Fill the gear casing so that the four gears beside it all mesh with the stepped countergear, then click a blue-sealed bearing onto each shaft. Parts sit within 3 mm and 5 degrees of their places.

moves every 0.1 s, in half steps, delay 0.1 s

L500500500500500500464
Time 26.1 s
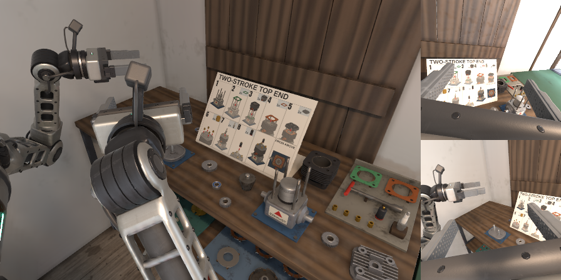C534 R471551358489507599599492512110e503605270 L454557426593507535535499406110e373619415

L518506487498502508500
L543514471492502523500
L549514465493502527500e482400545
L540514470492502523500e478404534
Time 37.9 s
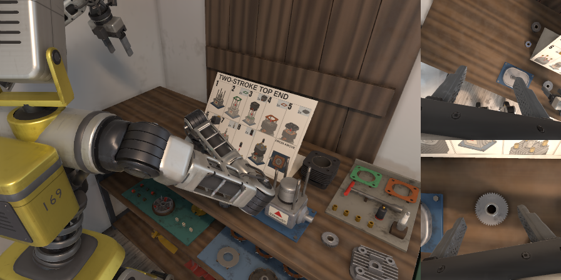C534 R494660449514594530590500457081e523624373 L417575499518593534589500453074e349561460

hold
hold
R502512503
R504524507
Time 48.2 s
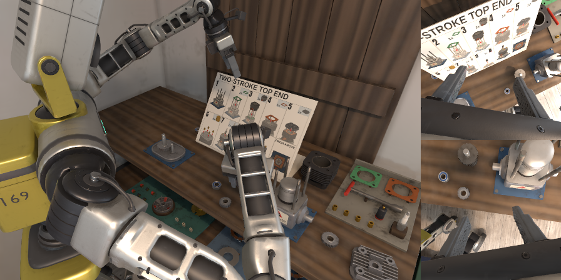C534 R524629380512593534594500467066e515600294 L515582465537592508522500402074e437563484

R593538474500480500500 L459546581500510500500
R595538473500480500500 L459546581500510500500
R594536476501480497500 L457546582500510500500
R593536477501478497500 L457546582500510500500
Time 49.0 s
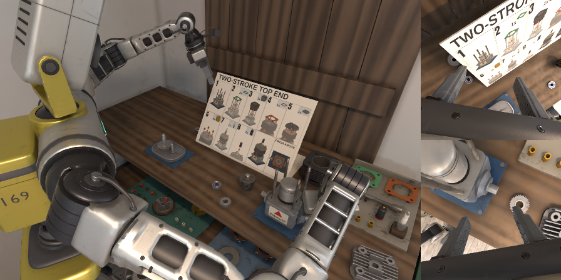C534 R569647368499593537600501500066e517602299 L495603504538592502505500400074e407578495

R568554493499482498500 L457546582500510500500
R543560507 L461548580500510500500
R517558518 L463552579500510500500
R504536514 L470560575500510500500
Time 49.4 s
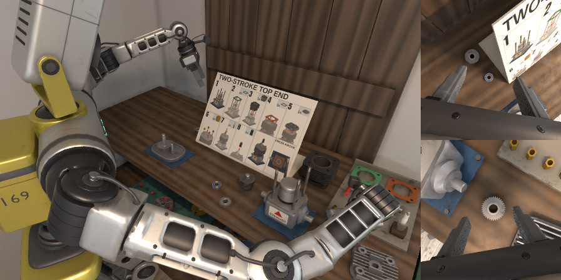C534 R579660368496593536600501508066e519604312 L486615523538593499497500400074e401581496

L480570565500512500500
L496584546501512502500
L513594530503510501500
L528596512502510499500
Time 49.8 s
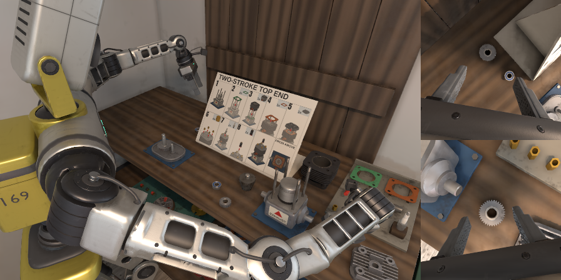C534 R579661369497593536600500508066e519604312 L485633534537593496489500401074e406586495

L534594499500510500500
L534588492500508500500
L533582493502504499500
R500500500 L529572495502502499500
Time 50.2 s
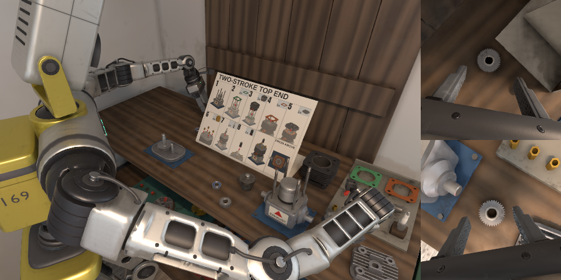C534 R579661369497593536600500508066e519604312 L492651533537593493483499401074e413592493

L525560495
L514534496
hold
hold
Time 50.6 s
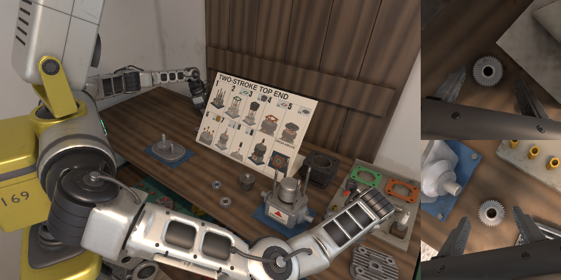C534 R579661369497593536600500508066e519605312 L496661532538592493482500402074e421598490

hold
L505512501
L511524503
L515528503
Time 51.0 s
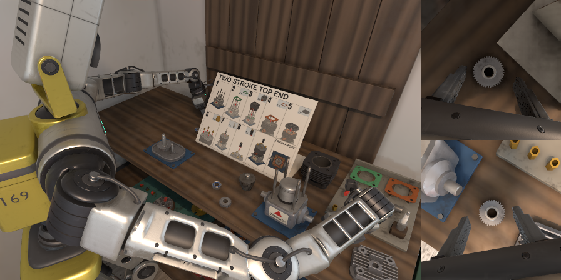C534 R579661369497593536600500508066e519604312 L497663532538592493482500402074e422598490

L514524504
L507514500501500502500
hold
hold
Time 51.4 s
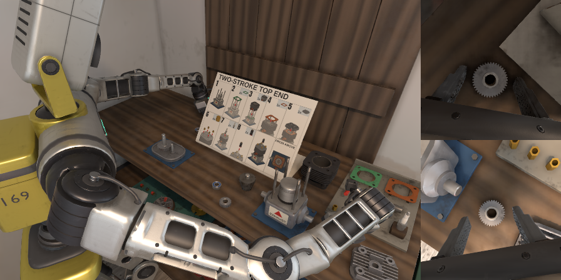C534 R579661369497593536600500508066e519604312 L499667533537593494482500402074e429600486

L501500502500500500460
L501500502500500500460
L500500500500500500460
L498500501500500500490
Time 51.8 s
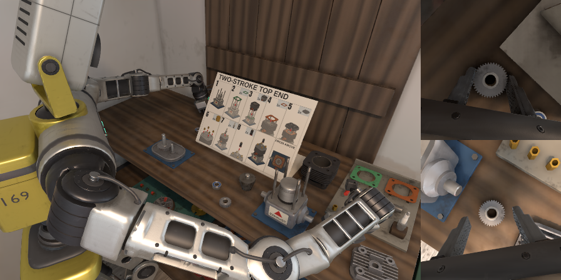C534 R579661369497593536600500508066e519605312 L499667533537593494482500402049e430600486

L498500501500500500490
L500500500500500500490
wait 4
L497466502500494500500
L490434503500486500500
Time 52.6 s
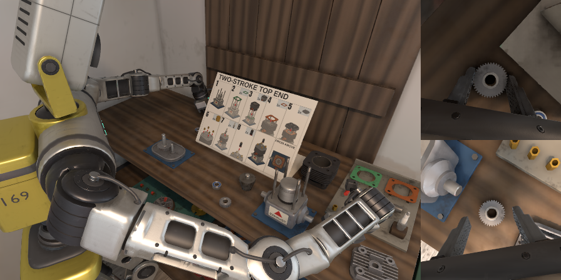C534 R579661369497593536600500508066e519604312 L499666533537593494483500401049e430600486

L481424507500476500500
L475428505499468498500
L473430506499464498500
L471432505500464500500
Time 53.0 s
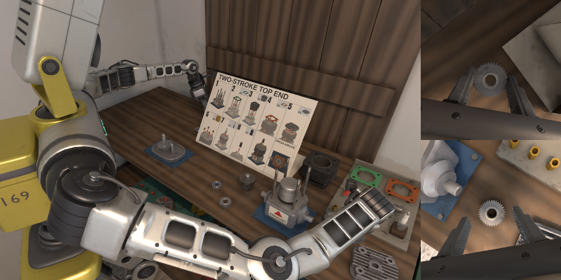C534 R579661369497593536600500508066e519605312 L494648535538593503507500400049e413592493

L468440497498464501500
L468450488499462498500
L467462480500462500500
L467470471498464501500
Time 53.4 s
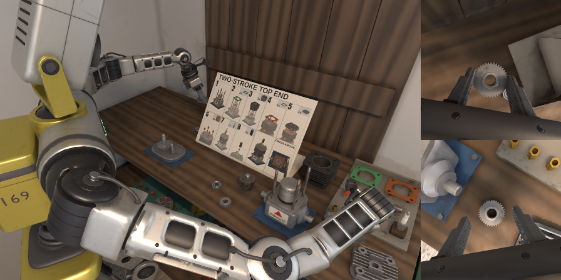C534 R579661369497593536600500508066e519605312 L486637532535593514535501406049e401587495

L469480467498464501500
L470490464500462500500
L470496460500462500500
L467500454498464501500
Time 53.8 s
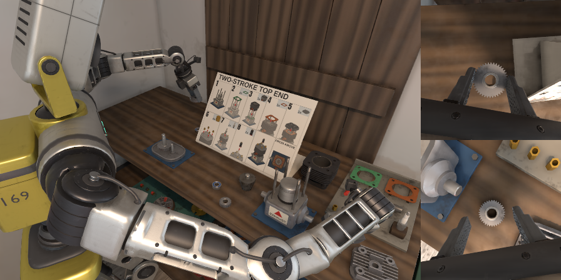C534 R579661369497593536600500508066e519605312 L479634524530592523560501420049e392585495

L466502448497464499500
L466506446499462498500
L465508444500462500500
L464510442498464501500
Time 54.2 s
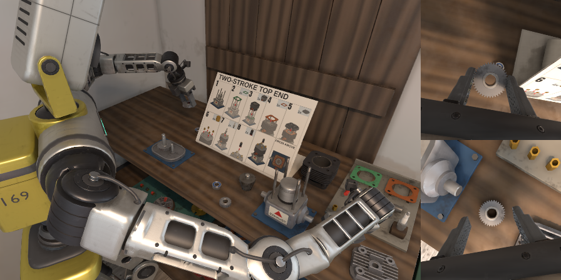C534 R579661369497593536600500508066e519604312 L471635512523592531580500440049e387584495

L466508441498464501500
L464508442500462500500
L464510442500462500500
L464510442498462501500
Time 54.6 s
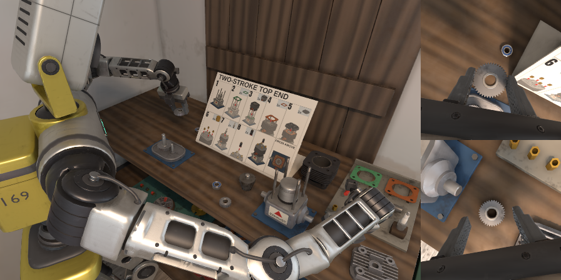C534 R579661369497593536600500508066e519604312 L463637499513592536594500465049e385585494

L466508441498462501500
L465510439500464500500
L465510439500464500500e514502504
L464510442498464501500
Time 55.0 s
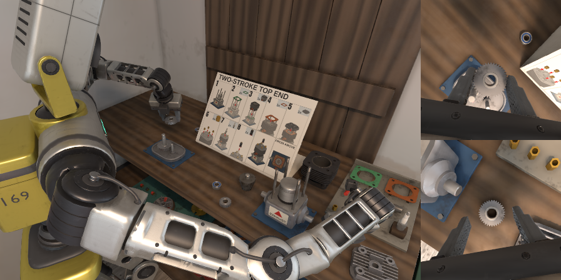C534 R579661369497593536600500508066e519605312 L455640486503592538600500493049e388586495

R500500500 L469520451498468501500
L478530462498476501500
L488520479500488500500
L496506493500496500500
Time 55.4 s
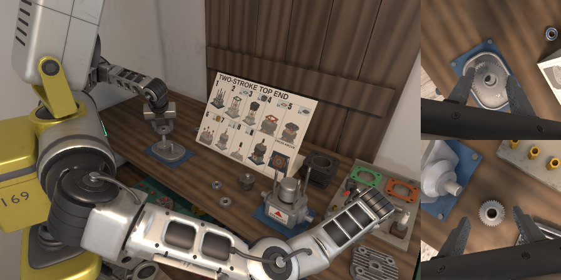C534 R579661369497593536600500508066e519605312 L450644478496593538599500511049e391589495

hold
hold
R499512503 L499508503
R500524507 L498518504
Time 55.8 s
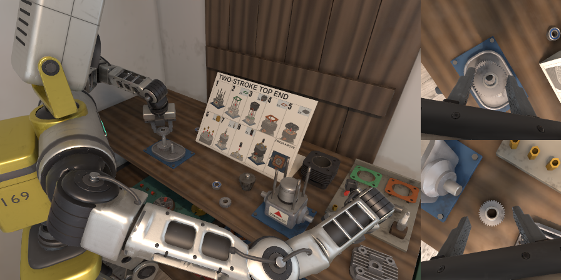C534 R579662369497593536600500508066e519605313 L450645478496593537599500511049e391589495

R501528509 L498522501
R501524506500500500460 L500520500
R500514504502500499460 L500520500
R499504503502500499460 L500520500
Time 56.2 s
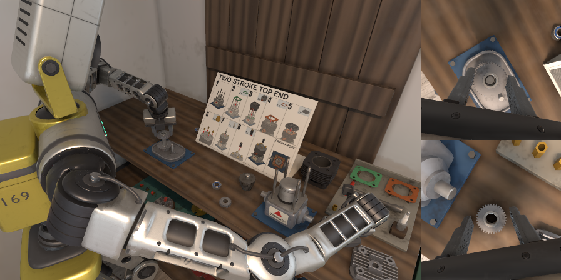C534 R579667371497593537600500508042e519607315 L450650478496593537599500511049e390590494

R500502500500500500490 L500512500
R500502500500500500490
R500502500500500500490
hold
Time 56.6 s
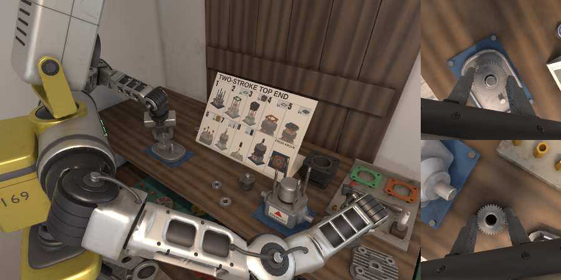C534 R579667371497593537600500508042e518607315 L450652478496593537599500511049e391591494

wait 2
R498476497500506500500 L500518500
R499454494500512500500 L500538500
R497452490500522500500 L500536500
R496464489500532500500 L500524500
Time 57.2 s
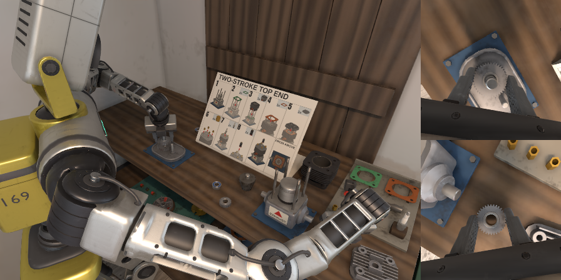C534 R579660370501593537600500498042e518605309 L450658478496593537599500511049e391593494

R495472487500536500500 L500510500
R495474487500536500500 L500502500500500500510
R495474487500536500500 L500500500500500500508
R494474485501536502500 L500494500
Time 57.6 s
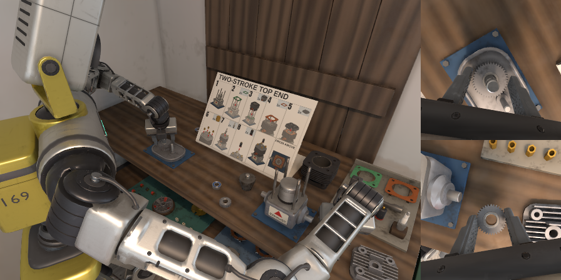C534 R578654367510593535597499474042e517604302 L450659478496593537599500511058e391593494

R494474485501536502500 L500464500
R494474485500536500500 L502432496500502500503
R493474483500536500500 L512434481500510500500
R493476483500536500500 L528454465500520500500
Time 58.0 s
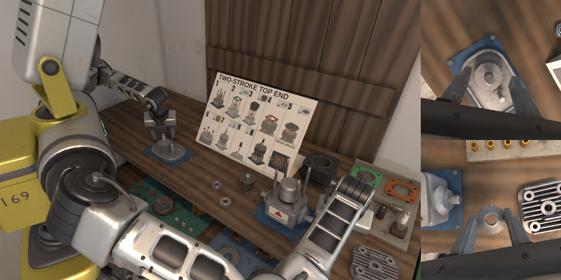C534 R576648363520593531584500445042e515602295 L451648477497593538600500508060e392591495

R494476485500536500500 L543476447499526503500e564510502
R494474485501536502500 L550494439499528503500e578514499
R494474482501536502500 L543500447498532501500
R493474483500536500500 L533500460498534501500
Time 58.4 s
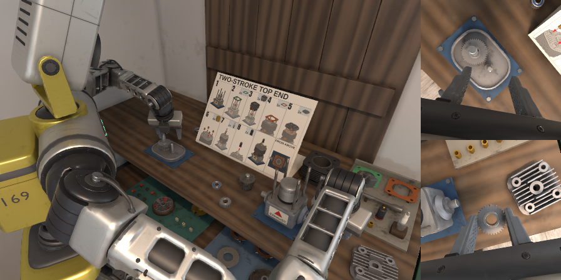C534 R574643360527593524565501424042e514600291 L461645465504593537599501486060e406593494

R491472484498536501500 L527500463498536501500
R492474486500536500500 L531502461500538500500
R494474485500536500500 L533502458500538500500
R493474483500534500500 L535500457498536501500
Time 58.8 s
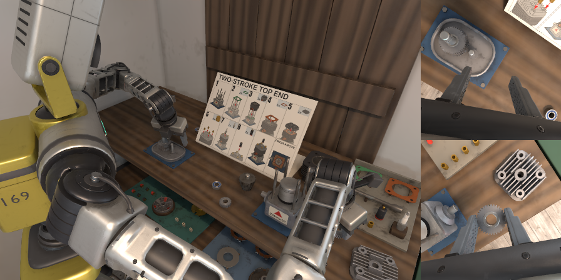C534 R573637356533593515542500409042e514599289 L467645456514593534591502458060e413595493

R494478485500530500500 L536500454498536501500
R496484489500524500500 L537500451498536501500
R496492493 L538500450498536501500
R499496498500504500500 L539500452498536501500
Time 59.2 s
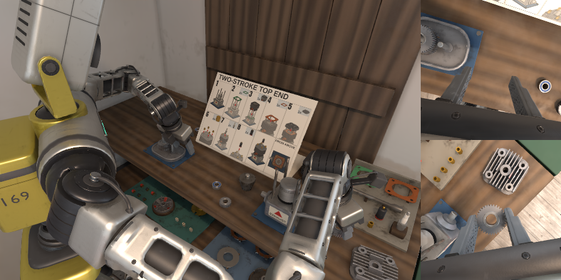C534 R571633354536593510525500403042e514598289 L475645445521594528576502435060e423597490

L537500451498536501500e542496485
L535500452498536501500
L535500452498536501500
L537500451497536499500
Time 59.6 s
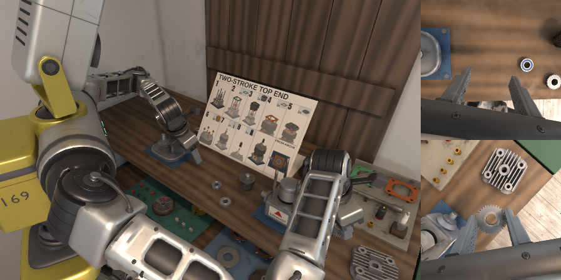C534 R572633354536593509524500403042e514597289 L483645434527594520554502416060e432596486

L536500454497538499500
L532500456498538501500
L529500458498536501500
L528502461498536501500
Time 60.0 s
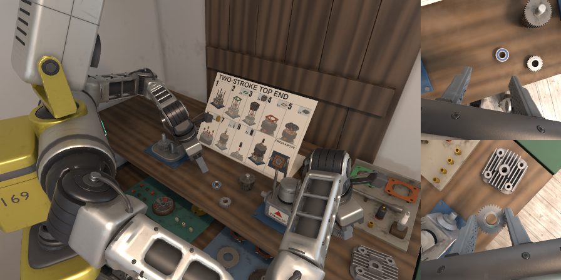C534 R572633354536593509525500403042e514597289 L491645424531595510528501404060e439596482

L526504462500536500500
L529506458500536500500
L536512447498534501500
L542520441498534501500
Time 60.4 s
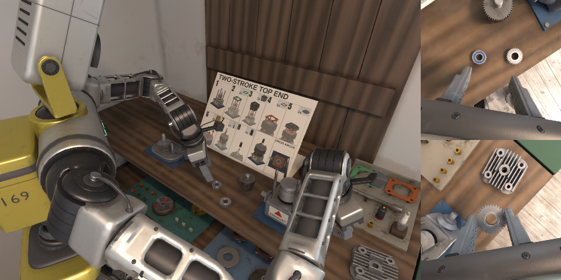C534 R572633354536593509525500403042e514597289 L498647414532595501501501400060e446597477

L538534450498530501500
L531546466497524499500e519512477
L527556482499514498500e511518482
L523556491
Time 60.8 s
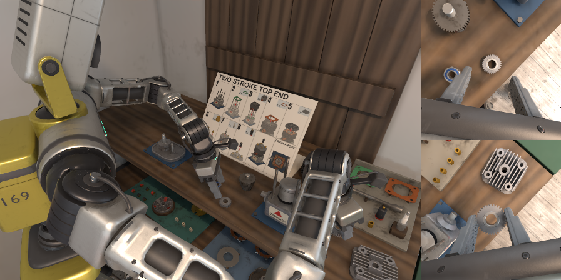C534 R572633354536593509525500403042e514598289 L505657406531595495483500402060e451600470

R500500500 L511536496
hold
L500500500500500500500
hold
L501502502
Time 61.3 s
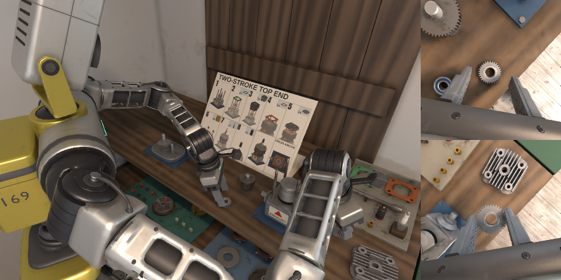C534 R572633354536593509525500403042e514598289 L507661405531595495482500402060e451603469

L503510501
L505522501
L509526499
L509524499
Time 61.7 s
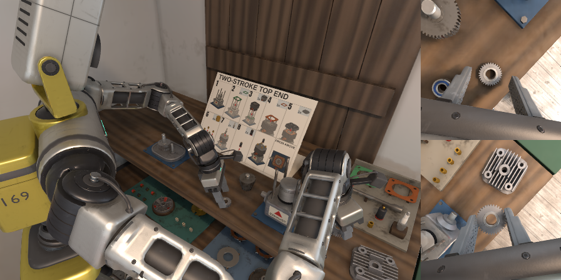C534 R572633354536593509525500403042e514598289 L507664405531595495482500402060e451604468

L504514500
hold
hold
L500500500500500500460
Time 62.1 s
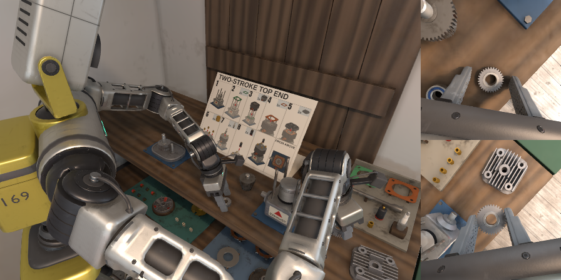C534 R572633354536593509525500403042e514598289 L509667405531595495482500402060e451605467

L500500500500500500460
L500500500500500500461
hold
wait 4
R473502513500490500500 L493468511500498500500
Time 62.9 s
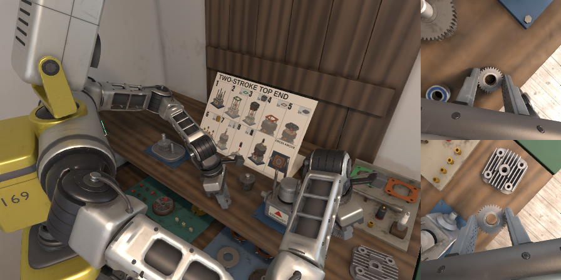C534 R572633354536593509525500403042e514598289 L509667405531595495482500402035e451605467

R446504527500478500500 L483434526500496500500
R428504535500470500500 L468422544500492500500
R419506540498468501500 L460428558498490501500
R416506542498466501500 L456430564498488501500
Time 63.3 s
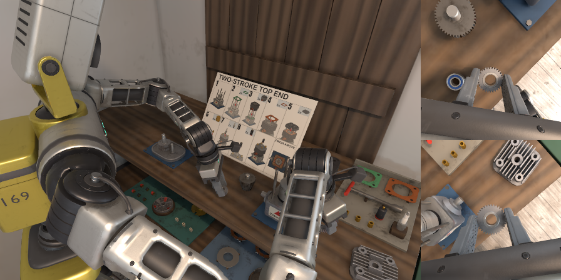C534 R562634359534593515538500408042e513598287 L505656411531595496486500401035e448600473

R416508542501466502500 L455430565500488500500
R415508540501466502500 L453430566501488502500
R415506540500466500500 L453430566501488502500
R414506543500466500500 L455430565501490502500e436456537
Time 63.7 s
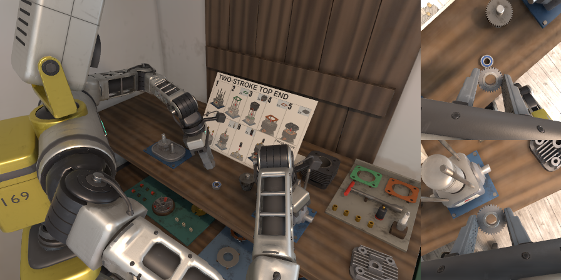C534 R540636369528593523564500423042e512601288 L494638427532595498496500400035e432590487

R414506543501466502500 L456430567501490502500e431454533
R415506540500464500500 L454428568500488500500
R416506539500466500500 L453428566500488500500
R426506536500470500500 L455430565501488502500
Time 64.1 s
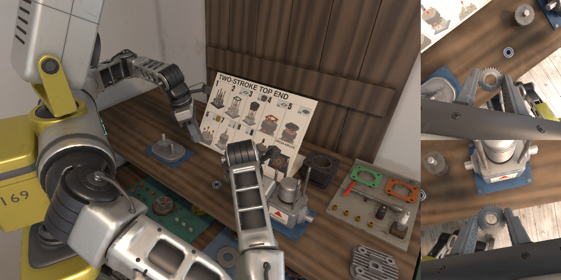C534 R521637379521593530582500443042e513604293 L484622442532595501504500400035e415581494

R440506528500476500500 L456432564501488502500
R465502516501486502500 L461438557500490500500
L467450547500492500500
L481472527
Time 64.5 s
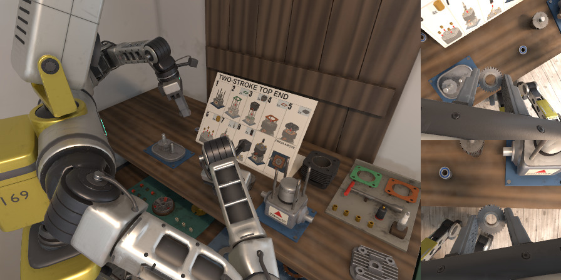C534 R511638384517593533589500455042e514606297 L475609454532595504512500401035e404577496

hold
hold
hold
R500500500 B500500501
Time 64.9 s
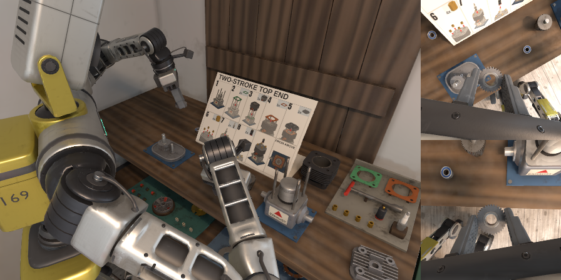C534 R511638384516593533589500455042e514606297 L473606458531595504513500401035e400576496

B500500508
B500500521
L498498501 B500500536
B500500549
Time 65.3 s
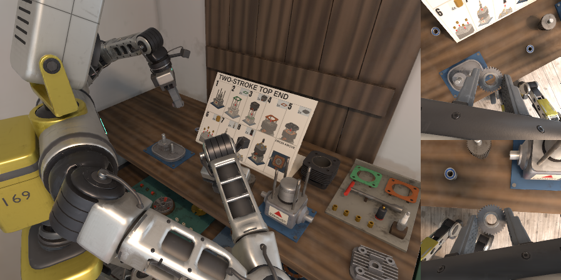C534 R509638390514593534592501461042e518606303 L467606461531595506520500402035e392576495

R499498503 L498500501 B500500559
B500500566
R498500501 L498500501500498500500 B500500570
B500500570
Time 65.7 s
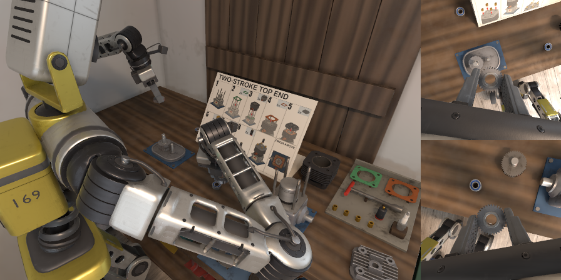C534 R503638409507593536598500480042e529606326 L447606470529595512539500408035e367576488

B500500566
B500500559
B500500550
B500500538
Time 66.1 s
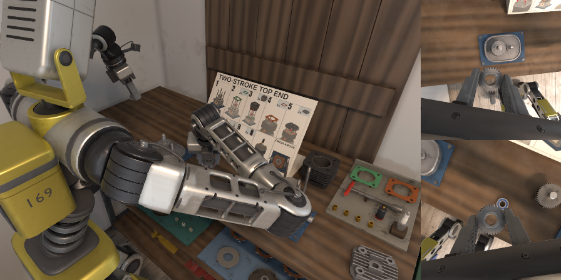C534 R493638425500593537600500499042e534606348 L427606475526595518556500417035e345576477

R502498499 L502500499 B500500524
B500500510
L504500500500502500500
R501500497
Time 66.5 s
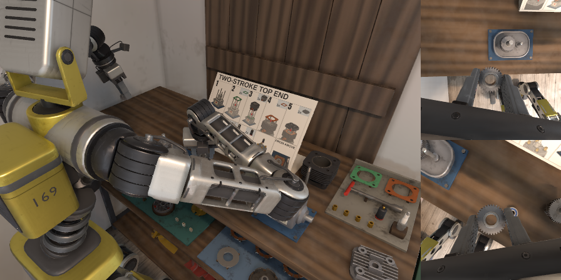C534 R491638428499593537600500503042e535606353 L423606475525595519559500419035e341576474

hold
hold
hold
R481492532500494500500
R462482566500490500500
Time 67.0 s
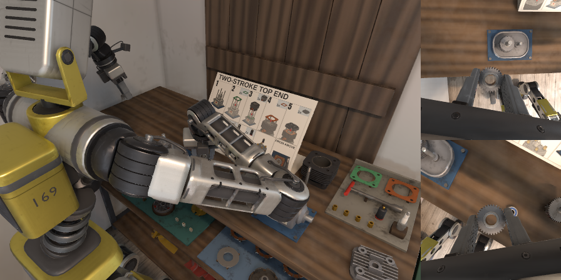C534 R490638428498593537600500503042e534606357 L423606475526595519559500419035e341576474

R450480585500486500500
R443482589500484500500
R438488589502484499500
R433494587502484499500
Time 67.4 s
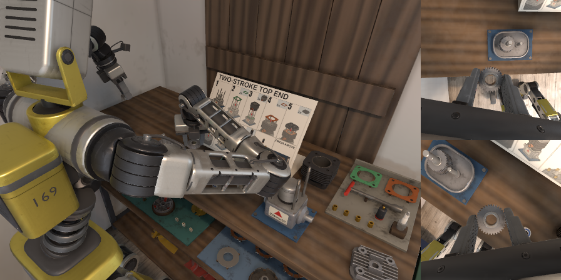C534 R479634447494593536599501515042e526606379 L423606475525595519559500419035e341576474

R428504583502484499500
R426512580502484499500
R423520574503484501500
R423526570501484502500
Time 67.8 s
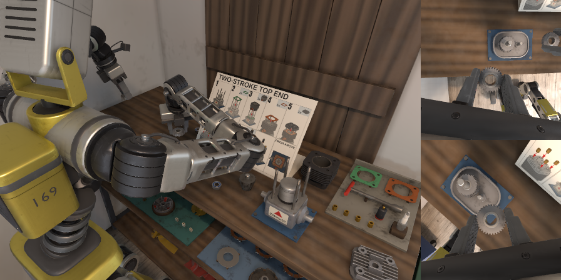C534 R465635464491593535597500525042e516605393 L423606475525595519559500419035e341576474

R433536560500486500500
R448542546502490499500
R471528526503494501500
hold
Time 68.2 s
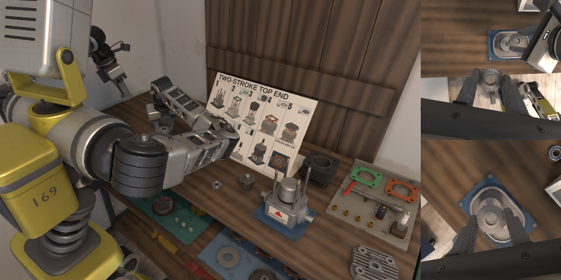C534 R449644478488593533593500536042e501606405 L423606475526595519559500419035e341576474

hold
hold
R502510499
R503520501
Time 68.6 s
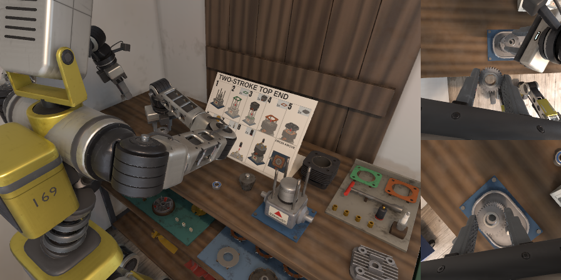C534 R449644478487593534593500536042e501606404 L423606475526595518559500419035e341576474

R503522501
R500520500
R500520500
R500520500
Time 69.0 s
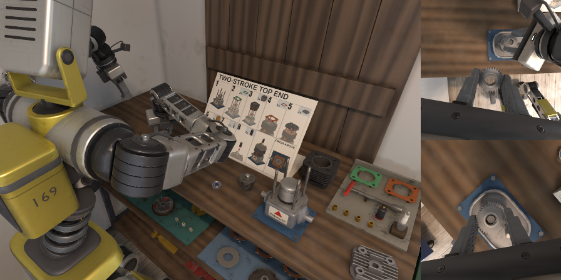C534 R450649478487593534593500536042e501608403 L423606475526595518559500419035e341576474

R500512500
hold
hold
R500512500
